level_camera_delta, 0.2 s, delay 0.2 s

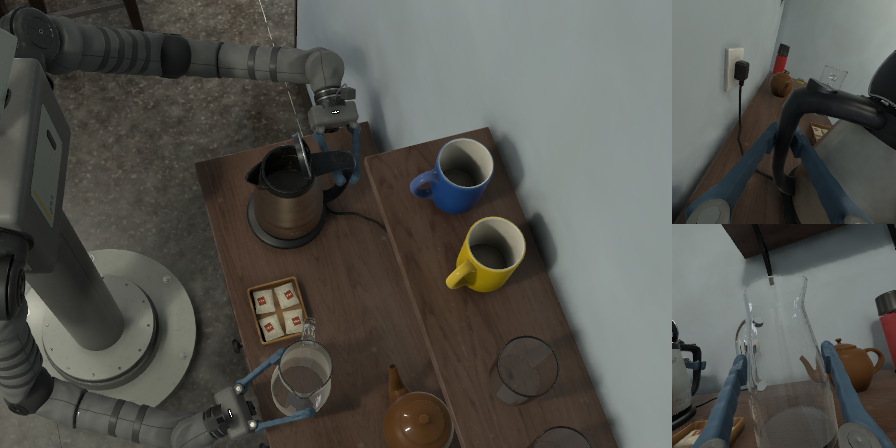R 7 1773 395, 84 -41 35, 40 3 -92, 112. L 110 1757 831, 23 21 -95, -96 -13 -26, 12. Camera 1903, 5 92 38, 100 -5 0

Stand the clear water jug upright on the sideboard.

R499506500501500498491 L500499500499500501488
